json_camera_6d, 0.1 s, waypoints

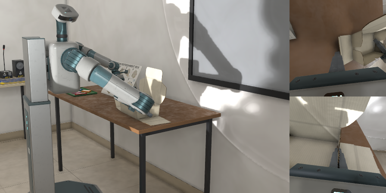R 33 121 2438, 70 50 51, 49 18 -85, 2. L -157 15 2740, 29 94 -18, 43 -29 -85, 0. Base. Camera 652, 0 -98 -21
{"right": {"position": [0.033, 0.121, 2.438], "rotation": [0.517, -0.849, 0.114, 0.489, 0.183, -0.853], "gripper": 0.002}, "left": {"position": [-0.157, 0.015, 2.740], "rotation": [0.854, -0.176, 0.490, 0.430, -0.294, -0.854], "gripper": 0.000}, "base": [0.000, 0.000, 0.000]}

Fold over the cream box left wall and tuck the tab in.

{"right": {"position": [0.033, 0.128, 2.439], "rotation": [0.533, -0.837, 0.123, 0.485, 0.183, -0.855], "gripper": 0.000}, "left": {"position": [-0.138, -0.010, 2.713], "rotation": [0.823, -0.257, 0.507, 0.431, -0.299, -0.851], "gripper": 0.000}, "base": [0.000, 0.000, -0.001]}
